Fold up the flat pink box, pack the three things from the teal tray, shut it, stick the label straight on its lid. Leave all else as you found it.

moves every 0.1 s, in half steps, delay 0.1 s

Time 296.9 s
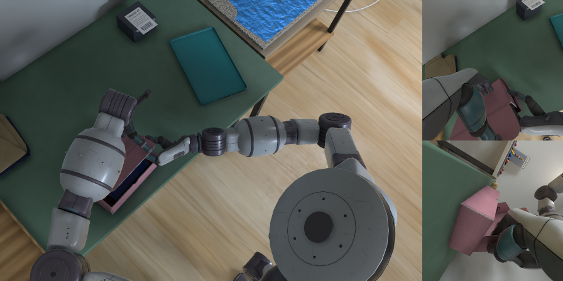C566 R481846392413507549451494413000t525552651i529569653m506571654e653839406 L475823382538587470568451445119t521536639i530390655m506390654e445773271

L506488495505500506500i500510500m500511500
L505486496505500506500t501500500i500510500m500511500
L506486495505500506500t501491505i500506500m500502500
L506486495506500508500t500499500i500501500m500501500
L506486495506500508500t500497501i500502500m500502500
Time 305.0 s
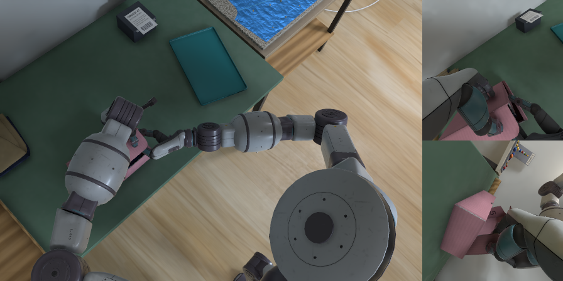C566 R477842397414505551448497414000t528550652i530568654m506567654e649837408 L469832390522596481570471435065t520491653i530405654m506405654e445774271

R502490495496498500500 L492514502504500505500
R501496497496498500500 L495502503503500503500
R502502499497498499500 L496490502501498502500m500502500
R500502500 L495478504t506463491m500505500
R498498501 L494468507t505473493
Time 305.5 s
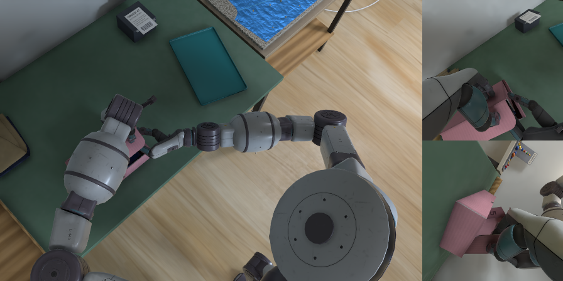C566 R476842398415503552447498415000t526550652i530568654m505568654e648838408 L470828389523595479570469435041t522466651i530405654m506404655e445773271

R499494503 L496460506499500498500t503485496m500501500e500474504
R499494503 L497456503492502493500t501496499
R498494501t499524489m501491495 L500460500484502483500t498517505m500499500
R498496501 L502476499478504477500t496528507
R497498503 L500494500475502474500t497526506
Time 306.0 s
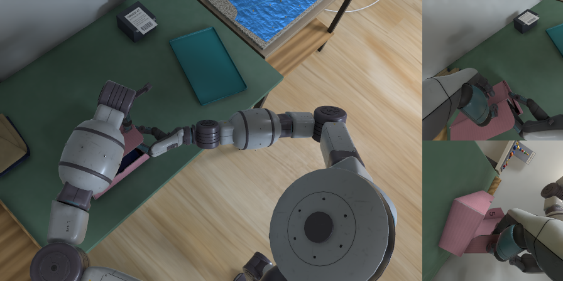C566 R476840398415505552448497415000t526551652i530568654m505569654e648835410 L469818389530591472566458437031t524457649i530405654m506405655e446767274

L500508500476500476500t498516503
L500510500484500485500t499507501
L502504499
hold
hold
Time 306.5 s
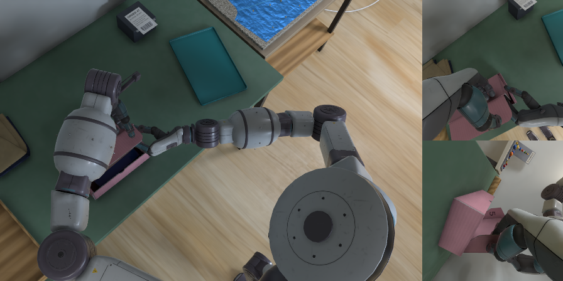C566 R475840399414505552448497414000t527551652i530568654m505569654e647834411 L470818389542581459558441444053t521478654i530405654m506405655e449768281

hold
hold
R499498498
R501498497 L500502500
R501498497
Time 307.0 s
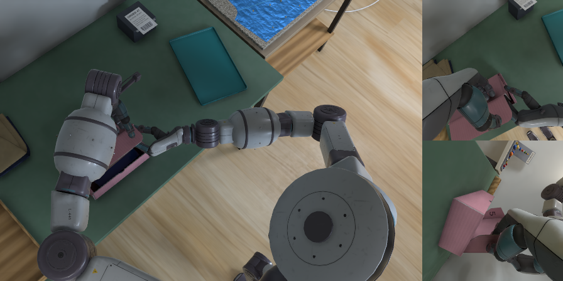C566 R475840398414505552448497414000t527551652i530568654m505569654e647834411 L470818389542581459559442444053t521478654i530405654m506405655e448768281

hold
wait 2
Rt499512496i500492497m501495498
Rt500499500i500499500m500499500
Ri500501500m500501500
hold
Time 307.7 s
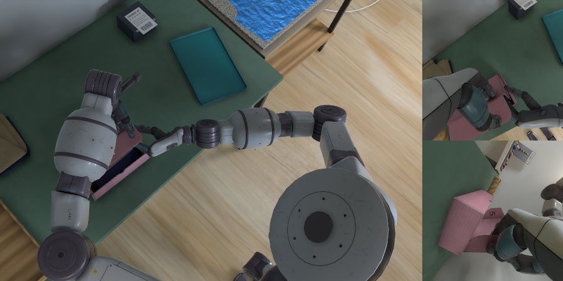C566 R475840398414505552448497414000t527549652i530569654m506570655e647834410 L470818389542581459559442444053t521478654i530405654m506405655e449769281

Rt500500499i500501499m500501499
Ri500501500
Rt499496500i500505500m500505500 L500500500
Rt497493501i500506501m500505500
Rt496493501
Rt496495501
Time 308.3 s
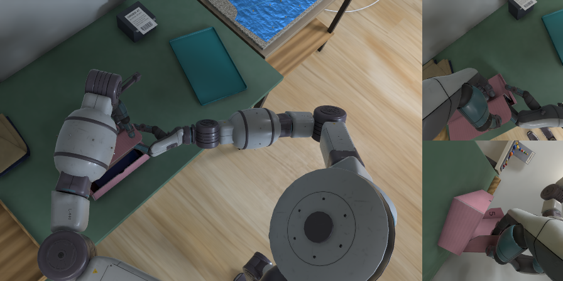C566 R475839398414505551448497414011t525543652i530575654m506575654e647835410 L470818389542581459559442444053t521478654i530405654m506405655e449769281

hold
hold
R497514499500504500500
R496526500500506500500 Lm500501499
R495532498500508500500 Lm500501500
R493532499500508500500
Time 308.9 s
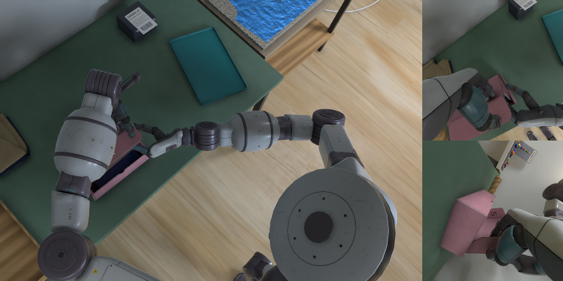C566 R475842398416505553446497416016t522540653i530576654m506576654e647838407 L470818389542581459559442444053t521478654i530405654m506405654e449769281

R493532499500508500500
R494528501502508499500
R497518499
R499506498500502500500 Lm500499500
hold
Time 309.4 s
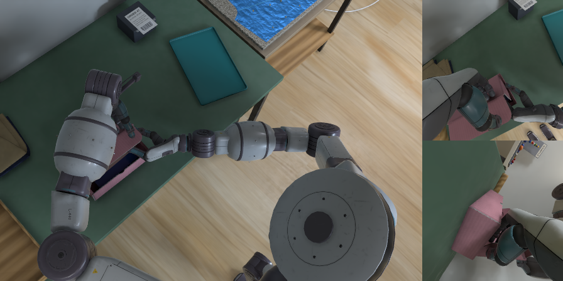C566 R473850398419505559441498419016t522540653i530576654m506576654e645847399 L470818389542581459559442444053t521478653i530405654m506406655e449769281

hold
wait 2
Rt499504500i500497500m500497500
Rt499505500i500495500m500495500
Rt500505500m500495500
Rt500499500i500495500m500495500
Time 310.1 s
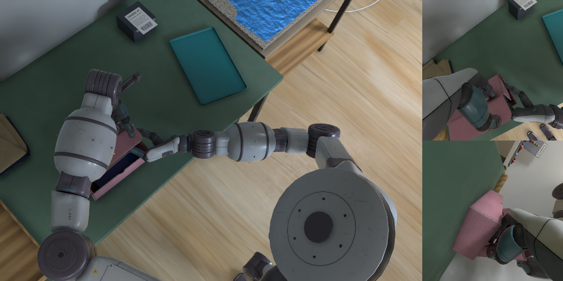C566 R473850398419505559441498419009t521543653i530573655m506573654e645848399 L470818389542581459559442444053t521478653i530405654m506405654e449769281

Rt500499500i500495500m500495500
Ri500495500m500495500
Rt500501500i500498500m500499500
Rt501509498i500495498m500498499
Rt502520494i500489495m501495497
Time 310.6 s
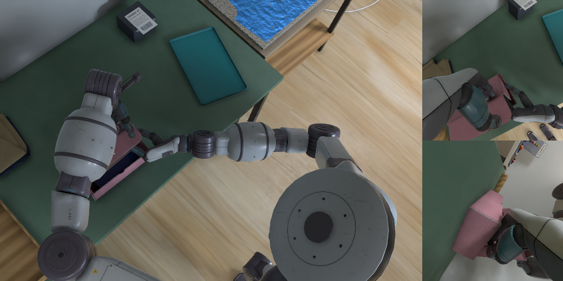C566 R473850398419505559441498419004t521542653i530567655m506567654e645848399 L470818389542581459559442444053t521478653i530405654m506405654e449769281

Rt503529489i499484493m501491496
Rt503528488i499484492m501491495
Ri499483493
Rt504527489
Rm500491496 L499500498507502506500
Ri498483492 L498500496516504515500e487494466
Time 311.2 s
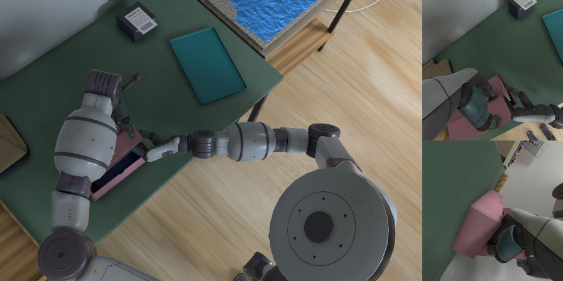C566 R473850398419505559441498419000t521547652i531564654m506566654e645848399 L470818389542581459559442444053t521478653i530405654m506405654e449769281

L499498494523504522500
L498496492527504525500
L498498492527504525500
L501502493527502525500e485498454
L504504494525502526500
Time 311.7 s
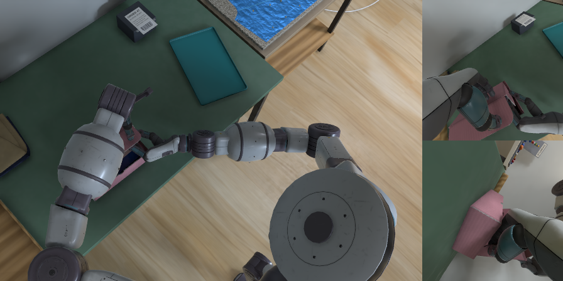C566 R473850398419505559441498419000t520547652i525564653m505565654e645847399 L468818388523594476566467432053t521478653i530405654m506405654e445768270

L503506492525502526500
L504510494526502523500
L506518493526500523500
L501528497522500519500
L495540504511500510500e499522489
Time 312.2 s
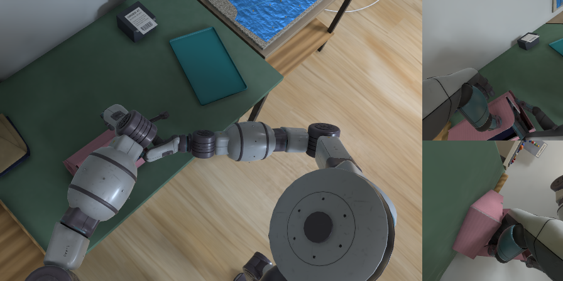C566 R473850398419505559441498419000t519547652i525564653m505565654e645848399 L469820387500600500569501427054t521479654i530405654m506405654e442770260

L488546512497500499500e503514507
L482546519485500487500t500499499e506510523
L479542521478500481500e509506533
L481540520477500480500e510504540
L484528514484500483500t501497500e508504532
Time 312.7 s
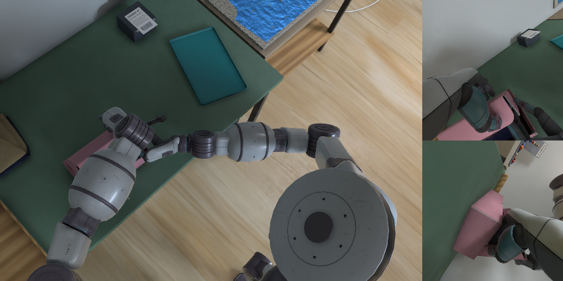C566 R473850398419505559441498419000t520547652i526564653m505565654e645848399 L466830390503600496568495427056t521481653i530405654m506405654e443774263

L492516506e504506514
Lt501495500
Lt501494500
hold
Rt502514495i503491496m501496498 Lt501494500
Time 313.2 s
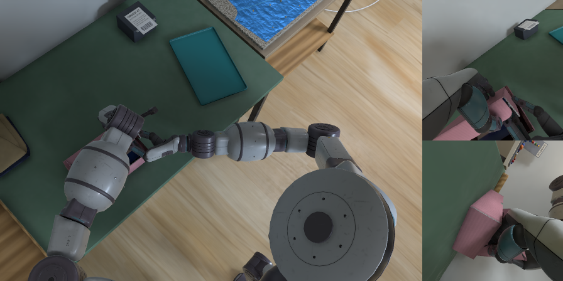C566 R473850398419505559441498419000t520547652i526564653m505565654e645848399 L465833392511599489567485428056t521481653i530405654m506405654e444774266

R502500499t501500500i500499500m500499500 Lt501494500
Rt500499500i499500500m500501500
Ri498501500 Lt501494500
Rt500500499m500501499
Ri500501500m500501500
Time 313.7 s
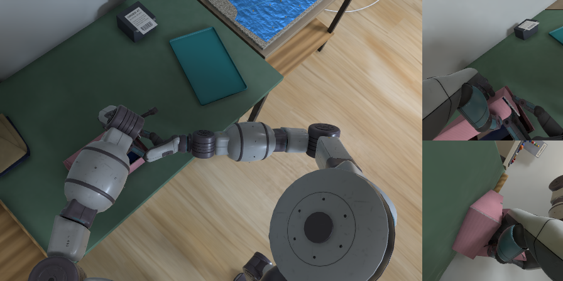C566 R473850398419505559441498419001t520544653i525565654m505567654e645848399 L465833392510599489567485428054t522479653i530405654m506405655e444774266

Rt500496500i500505500m500505500 Lt500495500
Rt501491500i501513500m500510500
Rt501493501i502510500
Rt501497501i503506501 Lm500501500
Rt501501501i503501501 Lt500496500
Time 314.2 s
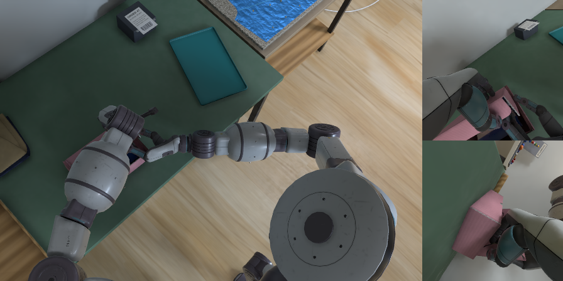C566 R474850398419505559441498419018t520537653i526576654m505576654e646848399 L465833392510599489567485428053t522478653i530405654m506404655e444774266

hold
hold
Ri501500500
hold
Lt500497500
hold
hold
Lm500501500
hold
hold
Lt500497499
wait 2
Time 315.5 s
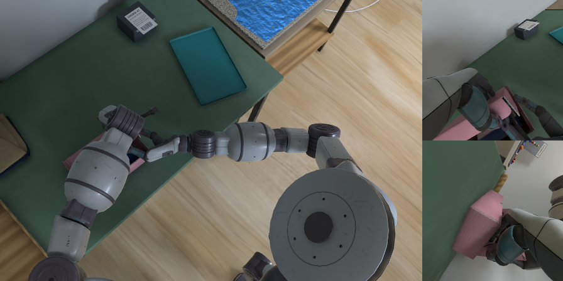C566 R474850398419505559441498419019t521538654i530577655m505578654e646848399 L465833392510599489567485428054t522479654i530405654m506405655e444774266

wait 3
Lm500502499
hold
hold
L498502501
Lt499496500
hold
hold
Lt500495500
Lm500501500
hold
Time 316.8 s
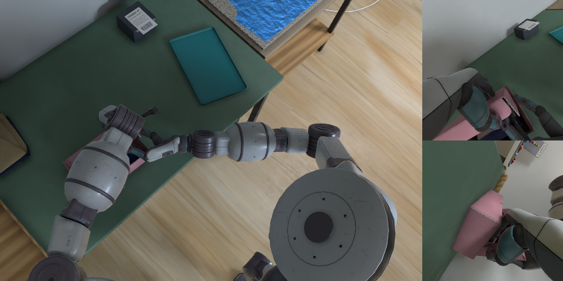C566 R474850398419505559441498419019t521538654i530577655m505578654e646848399 L465834392510599489567485428054t521479653i530405654m506405654e444774266

hold
hold
hold
Lm499501501
hold
hold
L498504501m500501500
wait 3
Lm501501499
hold
Lt500496499
hold
R501500502
hold
hold
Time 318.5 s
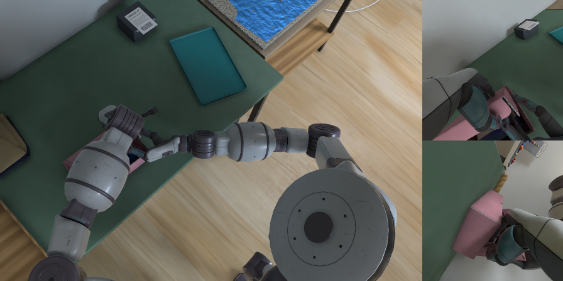C566 R474850398419505559441498419019t521538654i530577655m505578654e646848399 L464834392510599489567485428053t521479653i530405654m506405654e444774266

R501502502
hold
R517500490
R543496469
R564488462 Lt500496500m500501501
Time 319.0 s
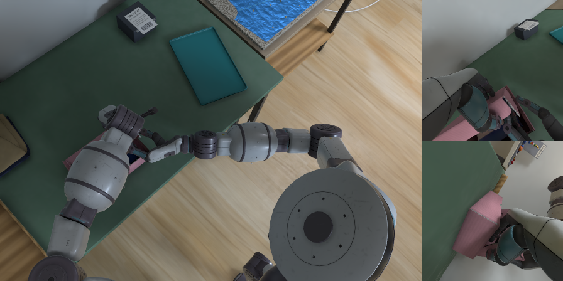C566 R477850397419505559441498419019t521538654i530577655m505578654e647848399 L464834392510599489567485428053t521479653i530405654m506405654e444774266

R572476469
R573460491493502503500
R572446513481504507500
R568442533467508511500
R561444542454510515500
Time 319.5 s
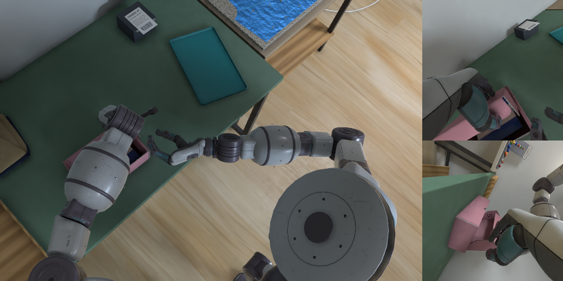C566 R496840394420509560440488421019t521538654i530577655m505578654e666844395 L464833392510599489567485428054t521479653i530405654m506405655e444774266

R556448545444512517500
R555448547442512518500
R542460538456510514500 Lt500497500m500501499
R520482519479506507500
hold
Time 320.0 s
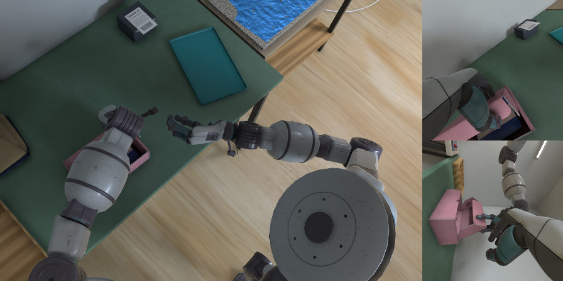C566 R510828404423526558438449441019t521538654i530577655m505578654e680845385 L465833392510599489567485428054t521479653i530405654m506405655e444774266

hold
hold
R499500503t500499500i500503501m500499500
Rt500488502i499516503m501492495
Rt500470502i496534502m502478472
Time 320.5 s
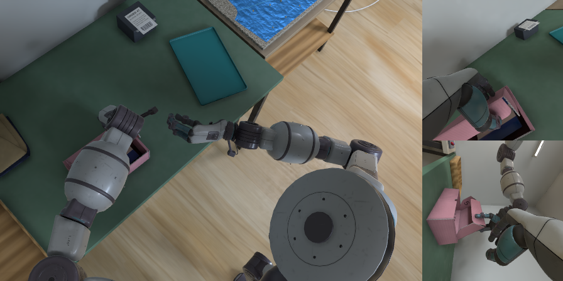C566 R510828404423526559438448442020t521538654i530579656m505577654e680846383 L464834392510599489567485428054t521479653i530405654m506405654e444774267

Rt500460500i494542498m503477450
Rt500462497i493532496m502489452 Lt500496500
Rt500475496i495518495m501498474
Rm500499492
Rm500501495
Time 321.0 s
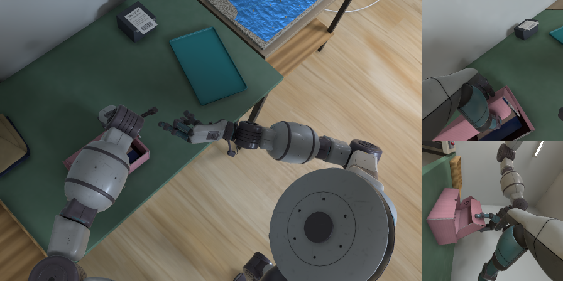C566 R510828404423526559438448442080t521488652i522625654m508553598e680846383 L464834392511599489567485428054t521479653i530405654m506405654e444774267

hold
Lm499502500
hold
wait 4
R493502523509502485500t500507501i500498500 L504510494505498506500m501501500
R487502548516504468500t500510501i500494500 L508516490513498514500
